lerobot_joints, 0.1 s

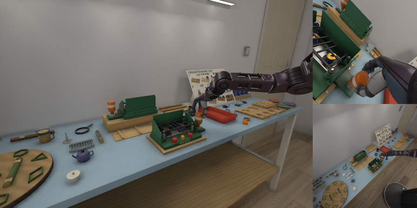R joints 19 44 -28 96 20 -67 49, 509 -298 86, 0 0 -100, 95 -32 0, 40, tips 12 13 104, 20 67 106, 5 66 105, -8 34 49, -19 34 44. Torso joints 753. Base. Camera 271 390 355, 56 -77 -29, -81 -58 -1
{"j1.pos": 18.6, "j2.pos": 44.2, "j3.pos": -28.5, "j4.pos": 96.5, "j5.pos": 20.3, "j6.pos": -66.6, "j7.pos": 48.6, "grip.pos": 50, "thumb_x.pos": 12.4, "thumb_y.pos": 13.4, "thumb_z.pos": 104.4, "index_x.pos": 19.7, "index_y.pos": 66.9, "index_z.pos": 105.6, "middle_x.pos": 5.0, "middle_y.pos": 65.8, "middle_z.pos": 105.0, "ring_x.pos": -8.4, "ring_y.pos": 33.9, "ring_z.pos": 48.8, "little_x.pos": -18.5, "little_y.pos": 34.2, "little_z.pos": 43.7, "t1.pos": 753.1, "forward.pos": 0.0, "left.pos": 0.0, "turn_left.pos": 0.0}

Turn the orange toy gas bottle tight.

{"j1.pos": 23.5, "j2.pos": 53.8, "j3.pos": -36.7, "j4.pos": 90.5, "j5.pos": 49.7, "j6.pos": -47.0, "j7.pos": 12.3, "grip.pos": 52, "thumb_x.pos": 12.3, "thumb_y.pos": 11.7, "thumb_z.pos": 104.4, "index_x.pos": 19.7, "index_y.pos": 66.4, "index_z.pos": 105.6, "middle_x.pos": 5.0, "middle_y.pos": 65.8, "middle_z.pos": 105.0, "ring_x.pos": -8.4, "ring_y.pos": 33.9, "ring_z.pos": 51.8, "little_x.pos": -17.5, "little_y.pos": 32.2, "little_z.pos": 45.7, "t1.pos": 752.0, "forward.pos": -0.1, "left.pos": -0.1, "turn_left.pos": 0.0}
